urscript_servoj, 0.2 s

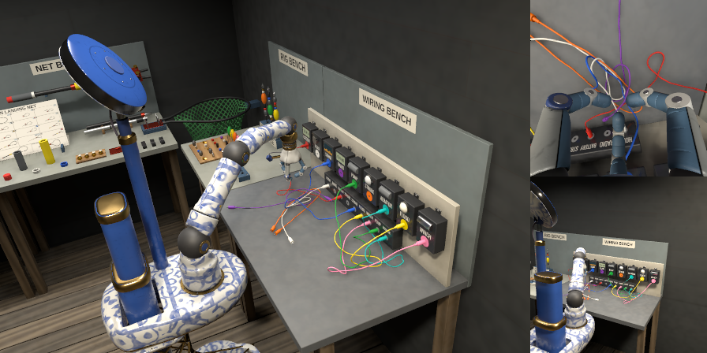R joints -29 44 4 56 -1 79 -17, 566 305 950, 1 4 -100, 67 74 3, 24, tips 0 -20 133, 18 10 133, -17 10 133. Torso joints 439. Base. Camera -94 -1289 1930, 28 83 -49, 92 -37 -10
servoj([-0.4985, 0.7619, 0.0638, 0.9725, -0.0140, 1.3817, -0.2883])
rq_move(212)
set_thumb([0.000, -0.020, 0.133])
set_index([0.018, 0.010, 0.133])
set_middle([-0.017, 0.010, 0.133])
set_torso([0.439])
set_base([0.000, 0.000, 0.0000])

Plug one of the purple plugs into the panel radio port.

servoj([-0.4982, 0.9360, 0.0928, 0.7116, -0.0590, 1.5075, -0.4726])
set_thumb([0.000, -0.020, 0.132])
set_index([0.017, 0.011, 0.133])
